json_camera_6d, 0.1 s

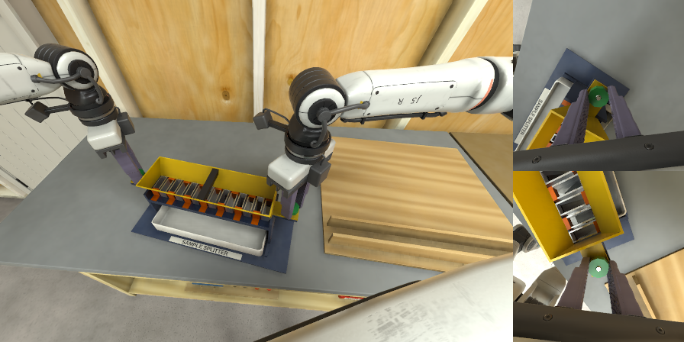R 80 80 460, 1 68 73, 71 -52 47, 29. L -304 5 525, -1 66 75, -46 -67 59, 30. Base. Head -17 48. Camera 540, 0 -66 -75
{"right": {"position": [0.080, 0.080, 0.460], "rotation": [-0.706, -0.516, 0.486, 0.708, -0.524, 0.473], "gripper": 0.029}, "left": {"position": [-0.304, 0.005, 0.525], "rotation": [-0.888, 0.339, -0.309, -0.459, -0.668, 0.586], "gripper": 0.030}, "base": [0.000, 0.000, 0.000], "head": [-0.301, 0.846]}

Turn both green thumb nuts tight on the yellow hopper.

{"right": {"position": [0.080, 0.080, 0.461], "rotation": [-0.335, -0.696, 0.635, 0.942, -0.260, 0.212], "gripper": 0.000}, "left": {"position": [-0.302, 0.005, 0.526], "rotation": [-0.998, 0.045, -0.037, -0.058, -0.748, 0.661], "gripper": 0.000}, "base": [0.000, 0.000, 0.000], "head": [-0.299, 0.846]}
